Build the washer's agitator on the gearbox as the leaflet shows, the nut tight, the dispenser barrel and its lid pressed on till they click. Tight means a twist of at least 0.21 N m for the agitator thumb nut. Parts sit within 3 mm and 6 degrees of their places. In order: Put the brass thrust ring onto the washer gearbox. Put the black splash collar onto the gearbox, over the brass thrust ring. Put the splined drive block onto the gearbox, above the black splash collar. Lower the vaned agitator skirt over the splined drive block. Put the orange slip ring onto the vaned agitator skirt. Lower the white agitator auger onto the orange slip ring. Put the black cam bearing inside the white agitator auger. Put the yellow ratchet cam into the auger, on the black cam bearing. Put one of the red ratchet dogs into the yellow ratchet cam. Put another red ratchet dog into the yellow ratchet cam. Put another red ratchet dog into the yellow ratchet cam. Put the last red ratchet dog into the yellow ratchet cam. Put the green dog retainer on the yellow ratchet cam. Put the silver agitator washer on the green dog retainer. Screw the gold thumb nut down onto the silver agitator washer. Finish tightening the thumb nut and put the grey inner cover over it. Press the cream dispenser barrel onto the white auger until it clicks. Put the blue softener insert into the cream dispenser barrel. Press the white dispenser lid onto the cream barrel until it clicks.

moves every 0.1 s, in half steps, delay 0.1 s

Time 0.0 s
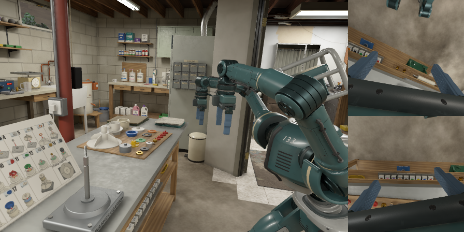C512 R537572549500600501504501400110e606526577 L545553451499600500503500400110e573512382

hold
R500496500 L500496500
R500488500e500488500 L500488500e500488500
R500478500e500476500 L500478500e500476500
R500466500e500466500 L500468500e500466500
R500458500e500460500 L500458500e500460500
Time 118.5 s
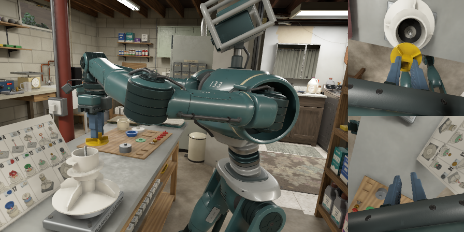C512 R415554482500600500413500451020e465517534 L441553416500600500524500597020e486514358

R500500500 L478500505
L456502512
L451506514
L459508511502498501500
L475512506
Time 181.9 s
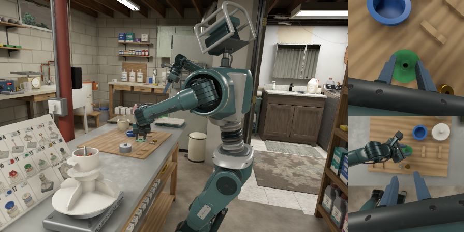C512 R485540598458591502504499600030e562514643 L449618603488582556598500521030e468554500

hold
hold
hold
L500496500
L500478500
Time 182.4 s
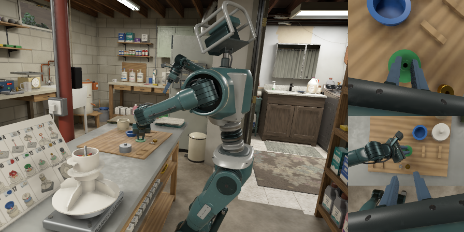C512 R485540598458591502504499600030e562514643 L449618603488582556598500521020e468554500

R498504499 L499454497
R492526494 L493428488
R484554488 L485408475500498500500
R473586482e479522497 L472402453
R467608477 L462404435e454448433
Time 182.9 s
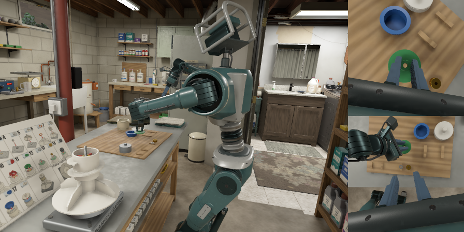C512 R482551596458591502504500600030e560517643 L445598597487582556597500523020e459546491

R463618475 L455404427500498500500
R464620474 L455406427
R466622475 L458408426498498499500
R464622474499502502500 L456406425
R467622477 L457408428500498500500
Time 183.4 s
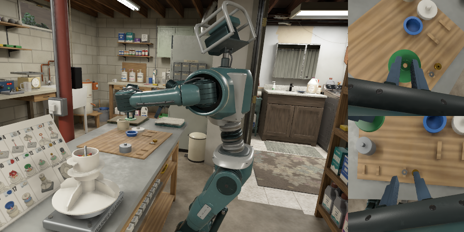C512 R472584589458591502504500600030e549531640 L434572576486582556597501524020e451532471

R475616483 L459414433
R486594491500500500500 L467430449500498500500
R495566497 L477452465
R498536499 L489474481
L496492494
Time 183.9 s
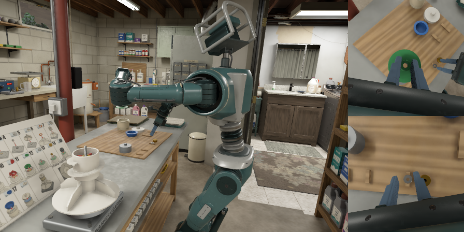C512 R468606586458591502504500600030e544542636 L426555564485582556597501526020e450525461

hold
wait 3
L500502500
hold
hold
hold
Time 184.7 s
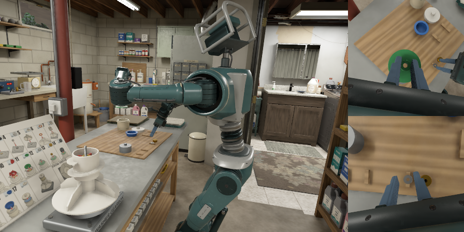C512 R468606586458591502505500600030e544542636 L426556564485582556597501526020e450525461

R500516500
R501534498e497510496
R501542498
R498538499
R500534500
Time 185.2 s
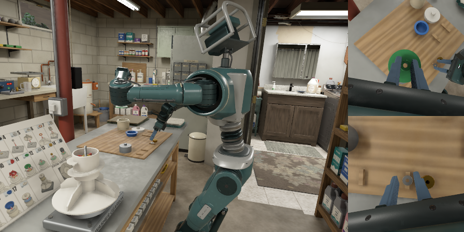C512 R468614586458591502505500600030e544545634 L426556564485582556597501526020e450525461

R502524501
R502512501
hold
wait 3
R500500500500500500469
hold
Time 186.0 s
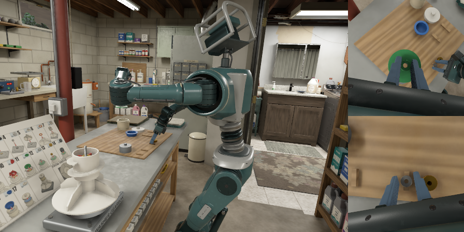C512 R468618586458591502505500600027e544547634 L426556564485582556597501526020e450525461

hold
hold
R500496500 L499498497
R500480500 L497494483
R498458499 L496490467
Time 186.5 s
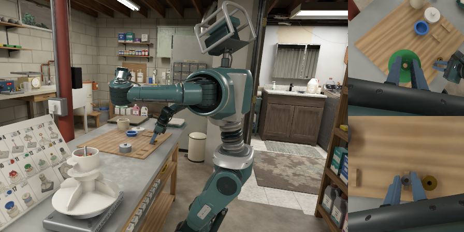C512 R468617586458591502505500600021e544546634 L426555563485582556597501526020e450525459

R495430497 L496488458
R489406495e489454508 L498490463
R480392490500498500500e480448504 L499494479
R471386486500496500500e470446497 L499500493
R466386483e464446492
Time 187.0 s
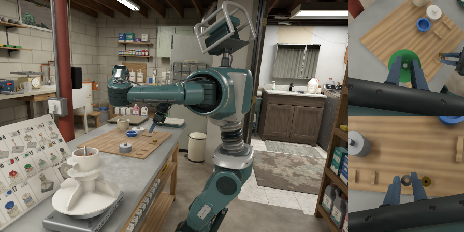C512 R464590584458591501503500600021e540534635 L425553555485582556597501526020e451525453

R464384483500498500500
R466386483500496500500
R469394485
R475418488500498500500
R482442491
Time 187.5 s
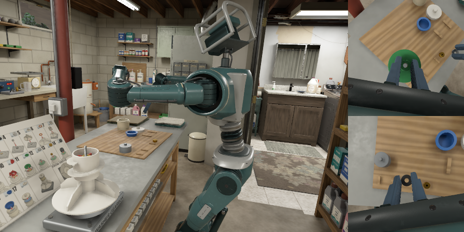C512 R456562580458591500501500600020e532522631 L425553555485582556597501526020e451525453

R491470496
hold
R500500500
hold
B500500501
B500502506
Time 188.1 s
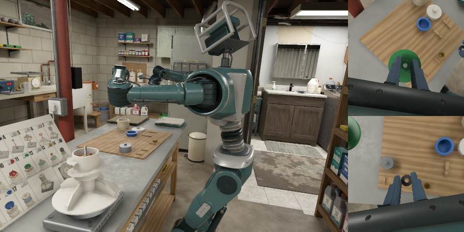C512 R455558579458591500500500600020e530520631 L425553555485582556597501526020e451525453

B499504515
B499506527
B499508538
B498510547
L500500500501500498500 B498512555
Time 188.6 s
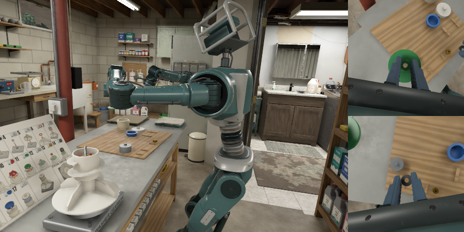C512 R447558563458591495489500599020e516520623 L420553536478582553593501537020e457525437

B497513563
B497514569
B497516574
B497517577
B496516578
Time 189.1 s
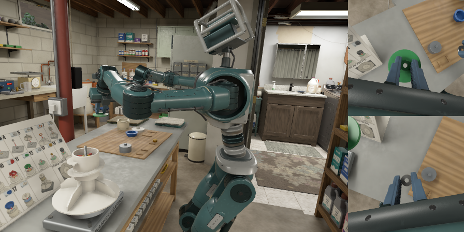C512 R435558522461591484463500593020e486520598 L417553488466582546580500560020e479525403

B496516577
B497516576
B497515572
B497514567
B497513560
